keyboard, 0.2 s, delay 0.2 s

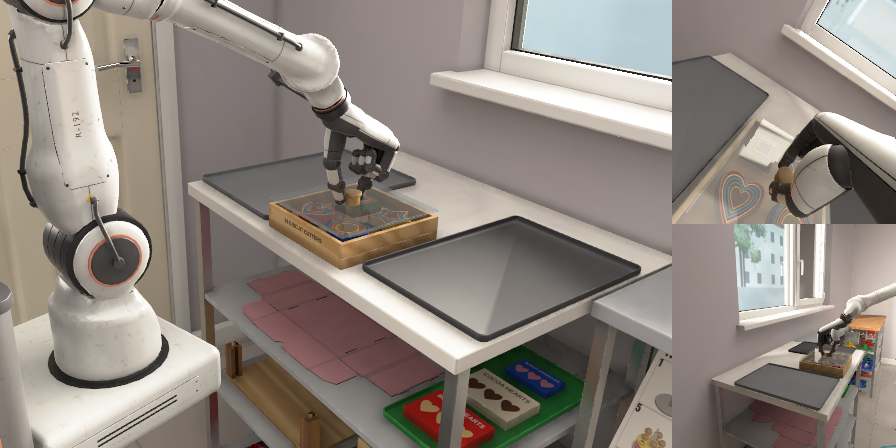R 42 460 1233, -6 100 7, 80 1 60, 9, tips 22 45 176, 22 87 177, 9 64 89, -15 61 79, -31 60 72. Base. Camera 1391, 1 39 92, 100 -3 0

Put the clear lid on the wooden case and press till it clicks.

> a1 f3 w1 x9
